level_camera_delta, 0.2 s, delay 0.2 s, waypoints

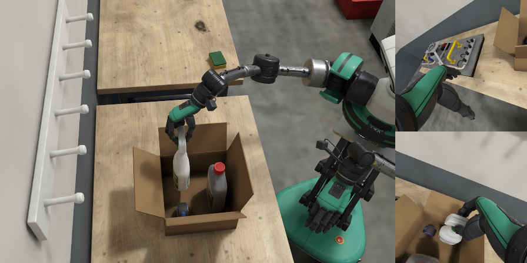R -17 1049 783, 2 94 -33, -100 0 -6, 18, tips 14 29 124, 23 61 126, 5 62 125, -10 42 56, -22 41 51. L 400 1080 549, 0 100 0, 61 0 79, 96, tips 15 12 123, 21 -106 124, 4 -106 125, -13 -107 122, -28 -104 102. Camera 1376, 3 79 61, 100 -4 0

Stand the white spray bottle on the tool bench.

R540406500500515501485t506529489i498484494m500487494r500500500l500501500 L502500500500500500500
